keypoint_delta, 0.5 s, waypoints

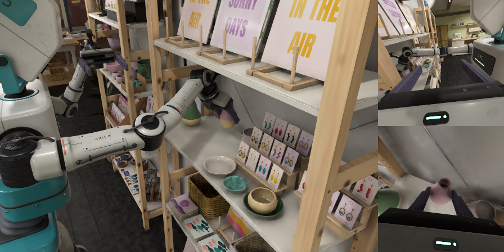R 150 505 1065, 46 78 42, 68 0 -73, 67. L -310 297 1069, 50 14 -86, -86 -3 -51, 128. Camera 582, -1 45 89, 100 2 0

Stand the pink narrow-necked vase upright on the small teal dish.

R437495345559499459497499458 L500500499
